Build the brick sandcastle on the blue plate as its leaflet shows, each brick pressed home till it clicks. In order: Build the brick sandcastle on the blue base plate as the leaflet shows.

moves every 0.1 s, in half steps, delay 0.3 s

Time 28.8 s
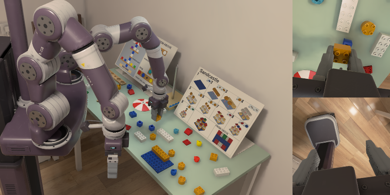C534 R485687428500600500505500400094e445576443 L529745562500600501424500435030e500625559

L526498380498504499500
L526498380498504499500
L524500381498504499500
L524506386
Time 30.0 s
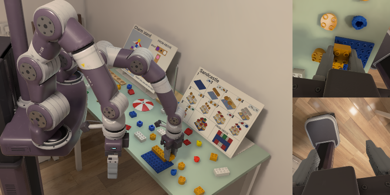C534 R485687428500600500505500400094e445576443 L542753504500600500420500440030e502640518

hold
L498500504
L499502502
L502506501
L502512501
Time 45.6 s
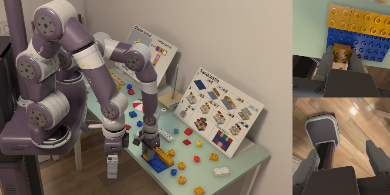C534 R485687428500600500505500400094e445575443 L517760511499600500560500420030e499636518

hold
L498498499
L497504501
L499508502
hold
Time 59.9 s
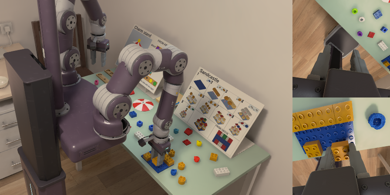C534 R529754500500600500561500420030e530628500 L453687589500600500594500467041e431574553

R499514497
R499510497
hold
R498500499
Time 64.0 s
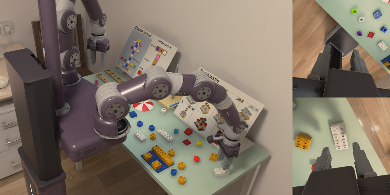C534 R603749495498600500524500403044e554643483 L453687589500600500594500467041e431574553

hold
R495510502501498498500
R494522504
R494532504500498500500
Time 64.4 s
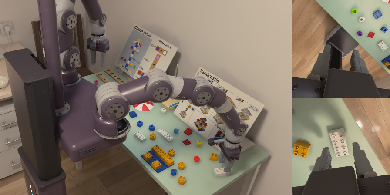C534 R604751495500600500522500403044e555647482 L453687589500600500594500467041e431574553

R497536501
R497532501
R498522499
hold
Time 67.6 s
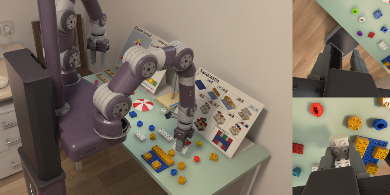C534 R552745515501600500447500415030e535623500 L453687589500600500594500467041e432574553

R457538513502530501500
R480528504502518501500
hold
hold
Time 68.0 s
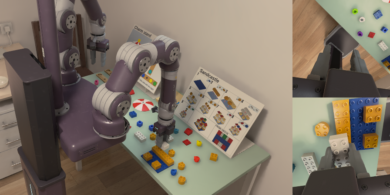C534 R535748522501600499425500433030e524623510 L453687589500600500594500467041e432574553

hold
hold
hold
R496508498502500501500
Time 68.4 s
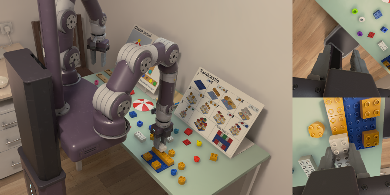C534 R533751523500600500420500440030e524626512 L453687589500600500594500467041e432574553

R494518499
R495516497
R498510499
hold
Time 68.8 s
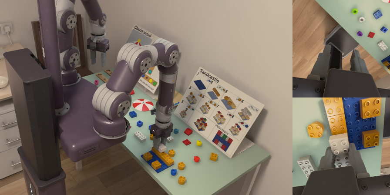C534 R532753523500600500420500440030e524627512 L453687589500600500594500467041e432574553

hold
hold
hold
R499506497
R499514497
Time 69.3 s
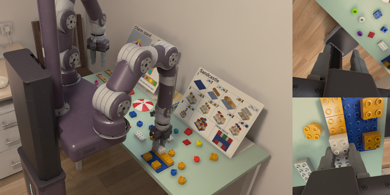C534 R532755523500600501420500440030e524630512 L453687589500600500594500467041e432574553

R499518497
R499520497
R497518497
hold
hold
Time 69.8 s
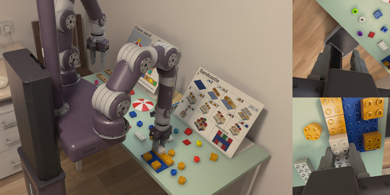C534 R532756523500600501420501439030e524631512 L452687589500600500594500467041e432574553

R499510497
R499502497502500501500
R501500498
R500500500499500502511
R500498500
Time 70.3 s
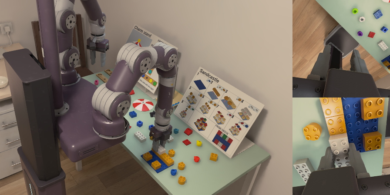C534 R532756523500600501420501439030e523631512 L453687589500600500594500467041e432574553

R500498500502500501500
R500498500
hold
hold
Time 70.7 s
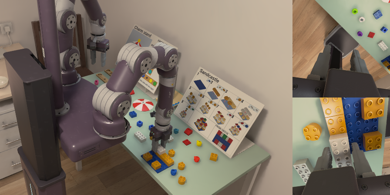C534 R532756523499600501420500440041e523631512 L453687589500600500594500467041e432574553

hold
R498464499
R495432502500500500503
R479432521
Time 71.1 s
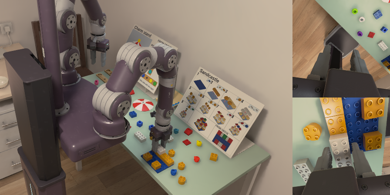C534 R532756523499600502420500440041e523631510 L453687589500600500594500467041e432574553

R463450547498500499500
R446478570496502498500
R436504583
R434516586
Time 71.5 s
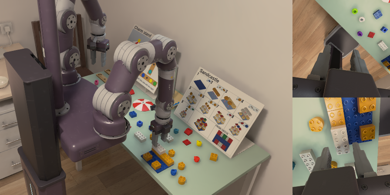C534 R530745525499600502420501440044e520621510 L453687589500600500594500467041e432574553

R440520578500500500500
R457534551
R477544522
R490532507
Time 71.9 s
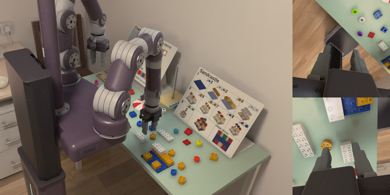C534 R517744541500600500420500440044e508621522 L453687590500600500594500467041e432574553

hold
hold
hold
hold
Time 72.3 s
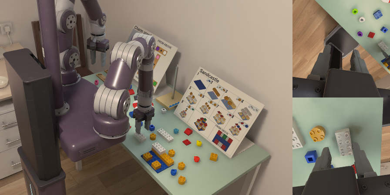C534 R511751549500600499420500441044e504629527 L453687589500600500594500467041e432574553

hold
R500500496
hold
hold
hold
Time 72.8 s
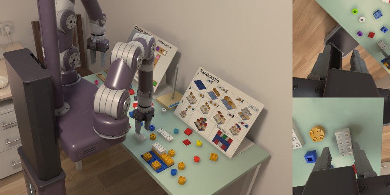C534 R511752549500600500420500440044e504629527 L453687589500600500594500467041e432574553

R493510497
R484522497500498500500
R488534497
R495538497
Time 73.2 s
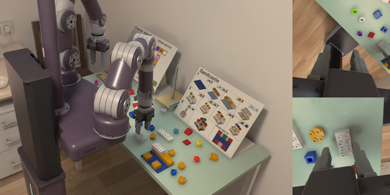C534 R511752549500600500420500441044e504629527 L453687589500600500594500467041e432574553

R499532497
R499522497
hold
R499502497
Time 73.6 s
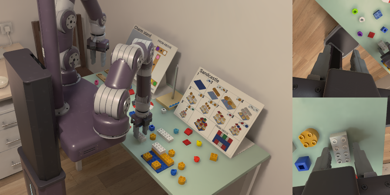C534 R509760549500600500420500440044e503635529 L453687589500600500594500467041e432574553

hold
R499498497500500500460
R499498497500500500460
R499498497500500500470
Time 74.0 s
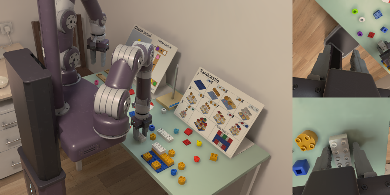C534 R509762549500600500420500440044e503638530 L453687589500600500594500467041e432574553

hold
R501494498
R501474498
R499452497
R499436497
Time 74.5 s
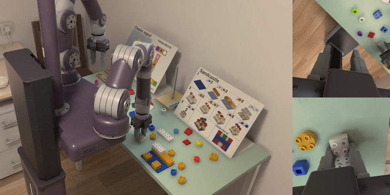C534 R509762548500600500420500440030e503638530 L453687589500600500594500467041e432574553

R500434500
R500458500
hold
hold
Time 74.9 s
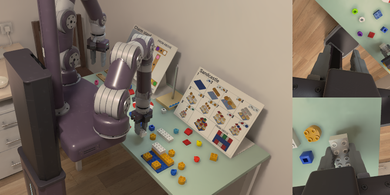C534 R509751548500600500420500440030e503630528 L453687589500600500594500467041e432574553

hold
R520484472
R541472444
R560476422e555468462 Le500500500
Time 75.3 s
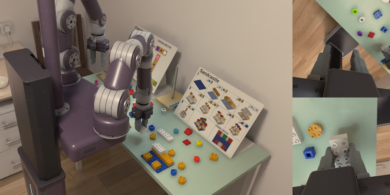C534 R509748549500600500420500440030e502625527 L453687589500600500594500467041e432574553

R572484405
R579486400
R579486400
R577490403
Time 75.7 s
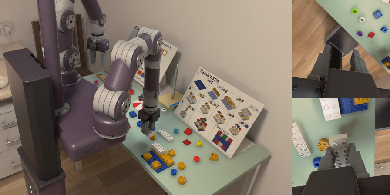C534 R519744536500600500420500440030e509620521 L453687589500600500594500467041e432574553

R571496412
R547522440500500500500
R523544469
R509534489
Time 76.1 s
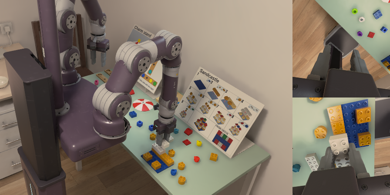C534 R534742518500600500420500440030e525617507 L453687589500600500594500467041e432574553

hold
hold
hold
R500502496
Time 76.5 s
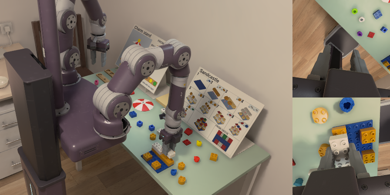C534 R542748510500600500420500440030e533623502 L453687589500600500594500467041e432574553

R501506494e497508492 Le500498500
R501512494e498512495
R499518497e499520497 Le502500501
R498520499e499520502
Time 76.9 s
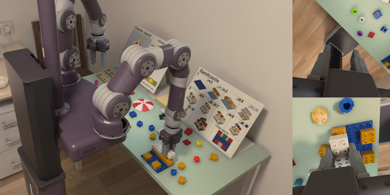C534 R542748509500600500420500440030e533623502 L453687589500600500594500467041e432574553

R497518501e497520501 Le499500497
R497514501e497514501
R498510499e496512498 Le500500500
hold
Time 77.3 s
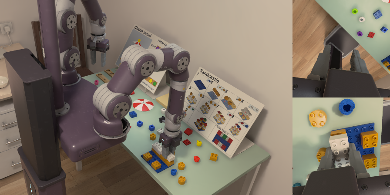C534 R542752509500600500420500440030e533627502 L453687589500600500594500467041e432574553

hold
hold
R498494499
R500490500
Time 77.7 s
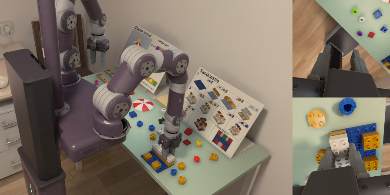C534 R542755509500600500420500440030e532629501 L453687589500600500594500467041e431574553

hold
R498498499500498500500
R498504499
R498508499
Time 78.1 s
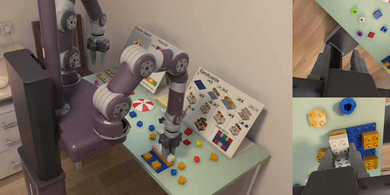C534 R542753509500600500420500440030e532628501 L453687589500600500594500467041e432574553

hold
hold
hold
R499506497
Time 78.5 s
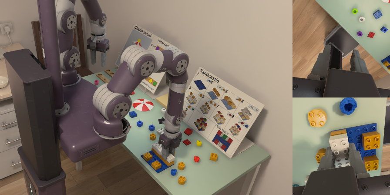C534 R542755510500600500421500439030e532629501 L453687589500600500594500467041e431574553

R499514497
R497516497e497518497 Le500498500
R497520497e495520496
Re498518499
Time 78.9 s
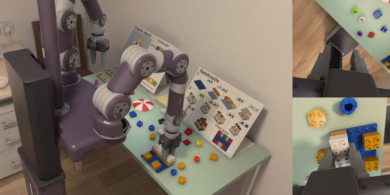C534 R542755510500600500421500439030e532630502 L453687589500600500594500467041e432574553

R497516497
hold
hold
R499508497500500500500
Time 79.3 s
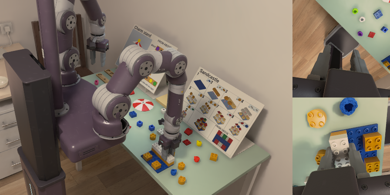C534 R542756510501600500421501439030e531631501 L452687589500600500594500467041e431574553

R499502497
R499500497
R499498497500500500511
R498498499
hold
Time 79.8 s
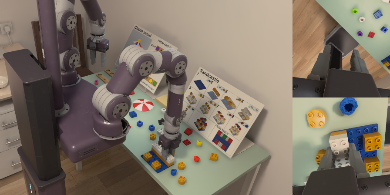C534 R542756510501600500421501439030e531631501 L453687589500600500594500467041e431575553

hold
hold
hold
R499466497
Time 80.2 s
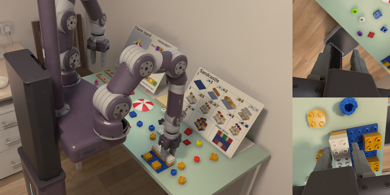C534 R542756510501600500421501439041e531630501 L453687589500600500594500467041e431574552

R498434504500500500503
R498430528
R500446557
R503474585
R503500603
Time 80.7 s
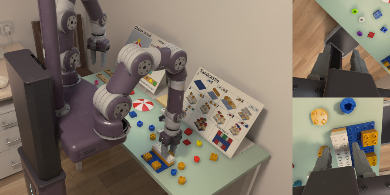C534 R542749510501600500421501439044e529624500 L453687589500600500594500467041e431574552

R503510609499498502500
R503512609
R501514604
R501516593503500499500
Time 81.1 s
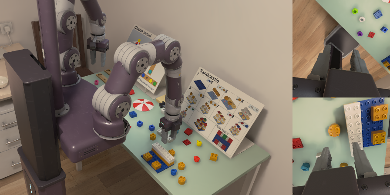C534 R542742527501600500421500439044e523621508 L453687589500600500594500467041e431574552

R499530564
R499542530
R499530511
hold
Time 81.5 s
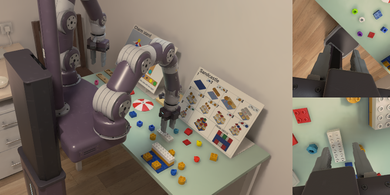C534 R542745549500600499421499438044e521630519 L453687589500600500594500467041e431574552

R499500497
hold
R499502497
R498510499
